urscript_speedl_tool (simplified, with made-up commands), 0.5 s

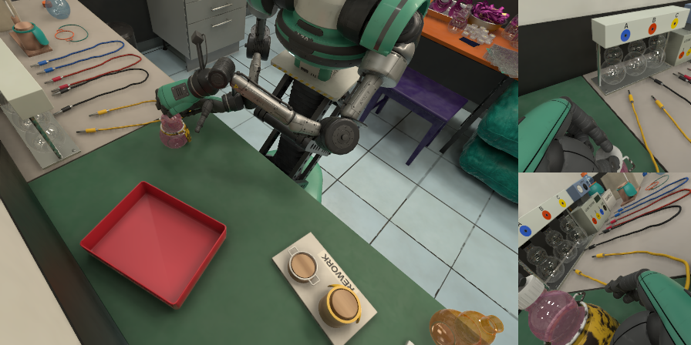R -173 645 679, -62 35 -71, -75 3 67, 96, tips 15 -12 123, 21 106 124, 4 106 125, -13 107 122, -28 104 102. L -203 540 636, -31 81 50, 87 2 50, 0, tips 17 -37 124, 16 -58 125, 6 -44 75, -10 -40 66, -22 -39 60. Base. Camera 711, 8 80 60, 99 -10 0

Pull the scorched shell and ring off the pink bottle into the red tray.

right: speedl(in_tool([0.002, 0.002, 0.008, 0.00, 0.00, 0.00]), a=5)
right: rq_move(0)
right: set_thumb([0.000, 0.000, 0.000])
right: set_index([0.000, 0.000, 0.000])
right: set_middle([0.000, 0.000, 0.000])
right: set_ring([0.000, 0.000, 0.000])
right: set_little([0.000, 0.000, 0.000])
left: speedl(in_tool([-0.010, 0.001, 0.012, 0.00, 0.00, 0.00]), a=5)
left: rq_move(255)
left: set_thumb([0.000, -0.009, -0.003])
left: set_index([0.002, 0.011, -0.002])
left: set_middle([0.000, 0.000, -0.002])
left: set_ring([0.000, 0.000, -0.002])
left: set_little([0.002, 0.000, -0.002])
set_base([0.000, 0.000, 0.000])
